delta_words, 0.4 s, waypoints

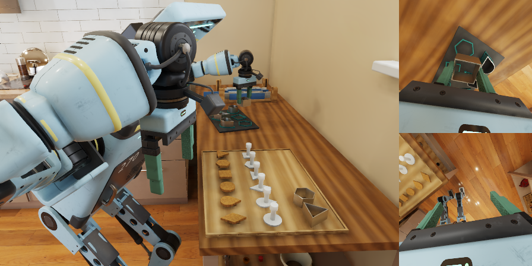R -52 253 425, 0 100 0, -37 0 -93, 110. L 214 410 1333, 0 100 1, -86 0 -51, 50. Base. Camera 549, -1 40 92, 100 2 0

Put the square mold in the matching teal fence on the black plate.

R right 0 L left 17 down 37 away 102 ccw 1 close 9
